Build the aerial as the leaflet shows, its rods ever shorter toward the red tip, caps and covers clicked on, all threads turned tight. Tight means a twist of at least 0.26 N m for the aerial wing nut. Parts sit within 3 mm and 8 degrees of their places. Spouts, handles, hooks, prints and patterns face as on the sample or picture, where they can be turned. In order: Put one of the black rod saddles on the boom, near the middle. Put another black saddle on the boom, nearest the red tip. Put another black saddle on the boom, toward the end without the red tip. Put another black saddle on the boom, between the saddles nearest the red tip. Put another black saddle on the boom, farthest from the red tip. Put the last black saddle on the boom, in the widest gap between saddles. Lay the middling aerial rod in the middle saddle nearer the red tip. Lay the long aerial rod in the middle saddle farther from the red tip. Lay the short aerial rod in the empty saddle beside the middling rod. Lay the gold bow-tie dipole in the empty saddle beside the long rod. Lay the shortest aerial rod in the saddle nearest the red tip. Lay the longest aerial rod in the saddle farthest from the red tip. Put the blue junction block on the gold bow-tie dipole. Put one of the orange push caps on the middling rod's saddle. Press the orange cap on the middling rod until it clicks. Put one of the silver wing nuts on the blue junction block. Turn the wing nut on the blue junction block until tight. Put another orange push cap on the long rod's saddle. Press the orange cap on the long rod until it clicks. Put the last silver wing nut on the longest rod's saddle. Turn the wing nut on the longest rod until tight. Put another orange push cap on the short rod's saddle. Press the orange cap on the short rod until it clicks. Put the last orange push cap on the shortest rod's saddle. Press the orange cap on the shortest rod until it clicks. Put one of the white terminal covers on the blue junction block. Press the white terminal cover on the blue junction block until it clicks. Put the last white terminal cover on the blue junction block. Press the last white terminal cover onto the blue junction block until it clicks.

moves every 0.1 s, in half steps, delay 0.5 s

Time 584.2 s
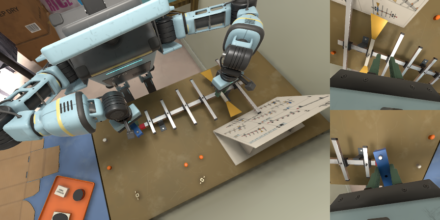C565 R460655304500600501425501434027e389586280 L557648342500600500417500445025e578604415

B502535559
B502533556
B501529551
B501526545
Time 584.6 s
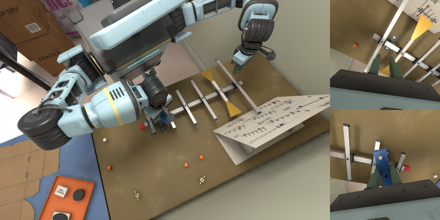C565 R492655318499600501438500421027e426586282 L580648373500600500428500430025e587604449

B501522538
B501518530
B501513522
B501507513
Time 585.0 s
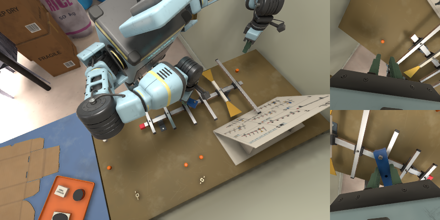C565 R521655338499600501454500411027e459586289 L598649409499600500443500418025e589604482

hold
hold
hold
hold
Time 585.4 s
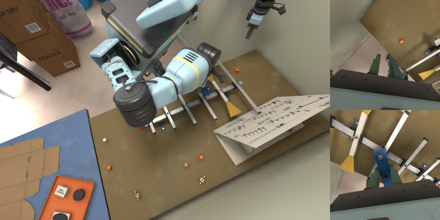C565 R531655348499600501462500408027e478586295 L603649425500600500449500414025e588604500

hold
E496497
E478487
E454473
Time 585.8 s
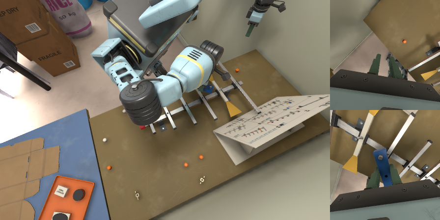C565 R532655349499600501462501407027e479586296 L602648426500600500450500413025e588604501

E439464
E447468
hold
hold
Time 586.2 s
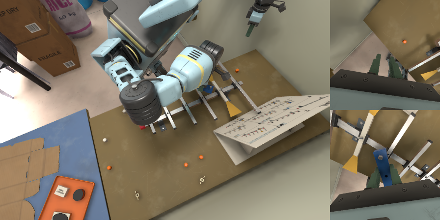C565 R532655349499600501462500407027e479586296 L603648426500600500450500413025e588604501

hold
hold
hold
hold
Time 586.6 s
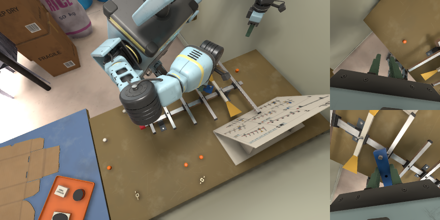C565 R532655349499600501462500407027e479586296 L603648426500600500450500413025e588604501

hold
R514486500500514500500 L497504480500500500511
R530472501500528500500 L492514459500498500500
R541478500500534500500 L490538444500496500500
R548492502500536500500 L488564437500496500500
R552502503500536500500 L488578434500496500500
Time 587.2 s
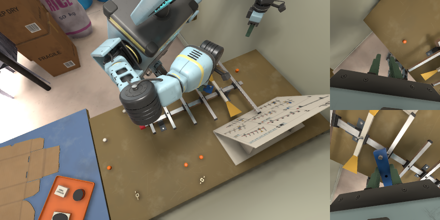C565 R532655349499600501462500407027e479586296 L603648426500600500450500413025e588604501

R554506501500536500500e533496526 L488582434500496500500e522512436
R551512501499534499500 L489580442500496500500
R551514501500534497500 L490576452
R550520503501534499500 L492564468499498499500
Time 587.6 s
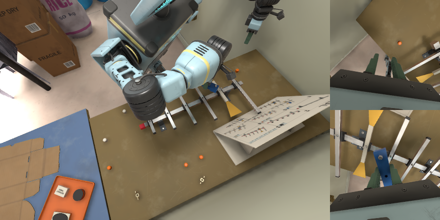C565 R540651349499600501441500419027e483584300 L600656415500600501452500412036e592604492

R545524502500534500500 L498546482497498500500
R534530502499532499500 L498524493
R523530502499528499500
R510520498500516500500
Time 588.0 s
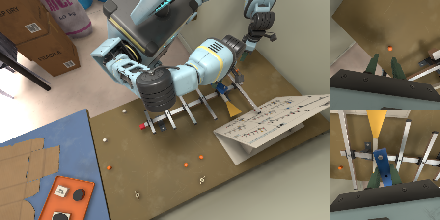C565 R552653350499600501422500438027e491585305 L598674402499600502454501411036e597608478

hold
R500500500
L500500500
hold
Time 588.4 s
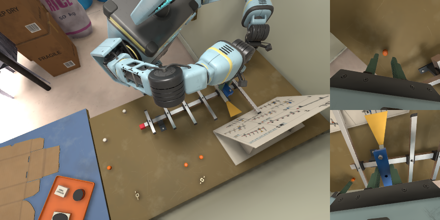C565 R560659350499600501409499458027e497588309 L597680400499600500455500411036e598611476

hold
R499508501500502500500
R499514501
R499516501
R500512500499500499500e499498501
R500512500e499498501
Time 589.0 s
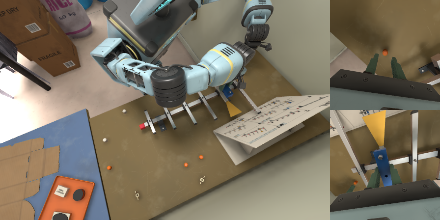C565 R560660350499600501408499460027e497588309 L597680400499600500455500411036e598611476

R500512500e500500500
R500516500
R501522499
R500524500
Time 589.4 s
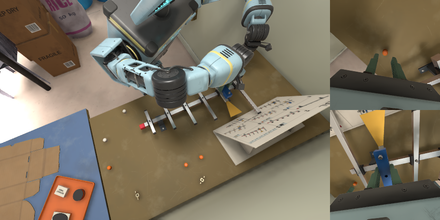C565 R560663350499600501408500461027e498589309 L597680400499600500455500411036e598611476

R500522500
R499516499
R500510500
R500504500
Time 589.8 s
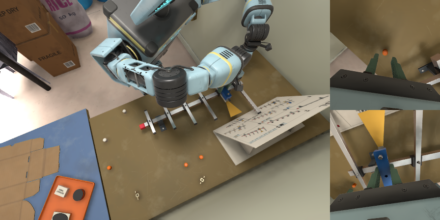C565 R560667350499600500408500461027e499590309 L597680400499600500455500411036e598611476

hold
hold
R500504500500500500511
hold
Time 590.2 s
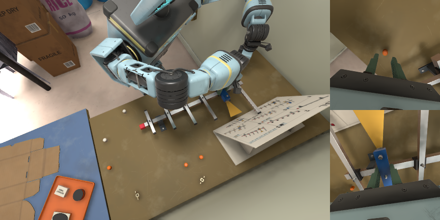C565 R560670350500600501408500461027e499592309 L597680400499600500455500411036e598611476

hold
hold
hold
hold
R500474497
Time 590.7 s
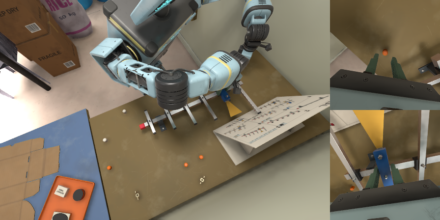C565 R560671350500600501408500461038e499593309 L597680400499600500455500411036e598611476

R497448492
R488440469
R477448445 L500500500
R468466423e444486458
R464488410e439496453
R462502406e438506452
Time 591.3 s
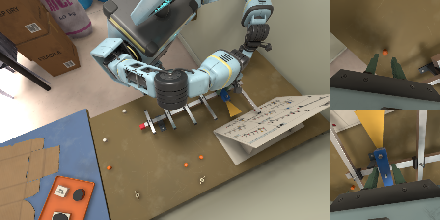C565 R560665349500600500408500461038e498590308 L598680400499600500455500411036e598611476

R462510406e441512455
R462518406e442516459
R462522409e448520465
R462526409e448522467
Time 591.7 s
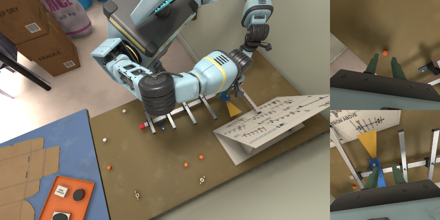C565 R553658334500600501408500461038e486587300 L597680400499600500455500411036e598611476

R465526409e448524470
R464530408e453524474
R464532410
R464534413
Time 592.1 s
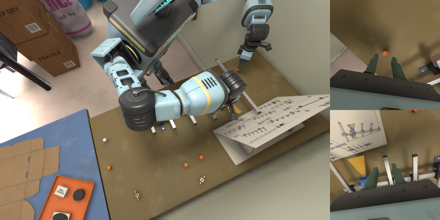C565 R544662311500600501408500461038e473591291 L597680400499600500455500411036e598611476

R465538415
R468538420
R473540430
R480538451e489516495
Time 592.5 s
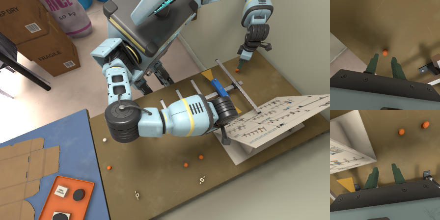C565 R537668294500600501408501461038e463596285 L597680400499600500455500411036e598611476

R488532469
R495516487
hold
R500500500
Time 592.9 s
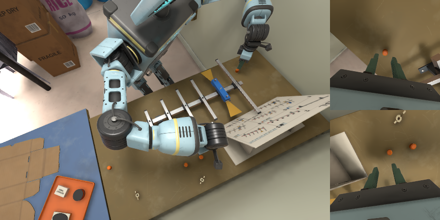C565 R530676277500600501408501461038e456603281 L597680400499600500455500411036e598611476

hold
R500500500501500501500
hold
R501510501
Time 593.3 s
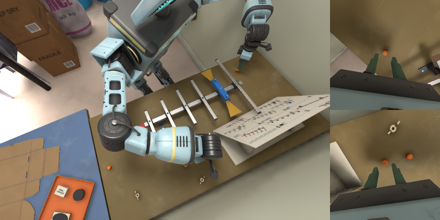C565 R528680273500600501408501461038e455604281 L597680400499600500455500411036e598611476

R501528501
R501540499500498500500
R501544499
R500538500
R500530500
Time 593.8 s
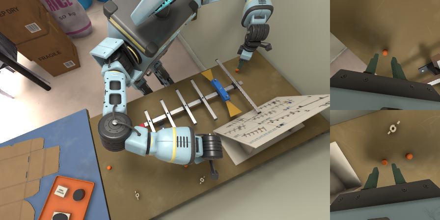C565 R529681273500600502408500461038e456605281 L598680400499600500455500411036e598611476

R500518500
R500508500
hold
hold
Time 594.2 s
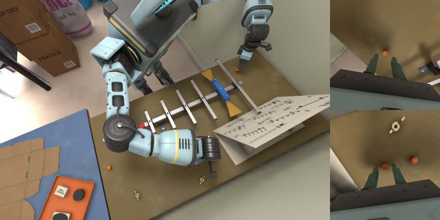C565 R529690273499600502408500460038e457609281 L598680400499600500455500411036e598611476

R500500500500500500462
hold
hold
hold
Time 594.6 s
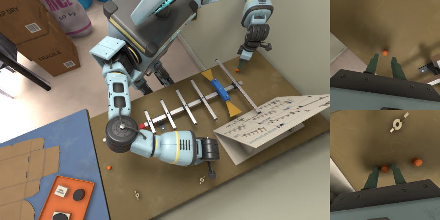C565 R529692273500600502408500460038e458610281 L597680400499600500455500411036e598611476

hold
hold
hold
hold
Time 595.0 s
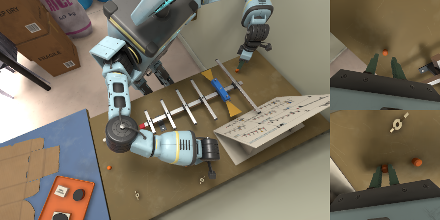C565 R529692273500600502408500460018e458610281 L597680400499600500455500411036e598611476

R500472500
R500444503e492468503
R499426521
R497422544
R490430565
R484442584
R478454593
R474462597e487470507
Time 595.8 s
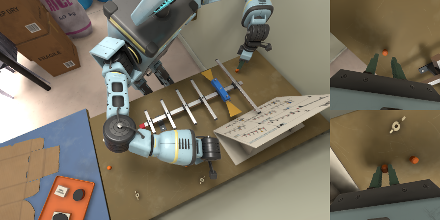C565 R529682274500600502408501460018e456605281 L598680400499600500455500411036e598611476

R473470598e492468509
R472474600
R470478601e504492504
R470484601e510500501
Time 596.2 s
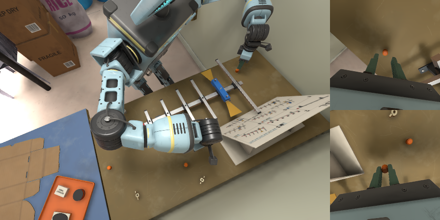C565 R526669291500600501408500460018e451598282 L597680400499600500455500411036e598611476

R471490594
R474498586
R479508566
R486514544
